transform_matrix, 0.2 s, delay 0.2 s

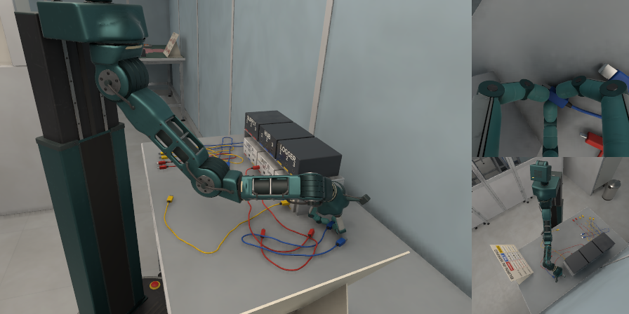R 619 264 8, 12 37 -92, -29 -88 -39, 13, tips 0 -11 134, 15 9 137, -14 8 137. Base. Camera 738 -586 596, -43 80 -42, 87 49 3
matrix: 0.951 -0.285 0.121 0.619 -0.310 -0.877 0.368 0.264 0.001 -0.387 -0.922 0.008; gripper: 0.013; thumb: 0.000 -0.011 0.134; index: 0.015 0.009 0.137; middle: -0.014 0.008 0.137
base: 0.000 0.000 0.000

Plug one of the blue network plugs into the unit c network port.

matrix: 0.951 -0.286 0.118 0.618 -0.309 -0.877 0.369 0.264 -0.002 -0.387 -0.922 0.005; gripper: 0.000; thumb: 0.000 -0.007 0.131; index: -0.001 0.000 0.125; middle: 0.002 0.001 0.125
base: 0.000 0.000 0.001
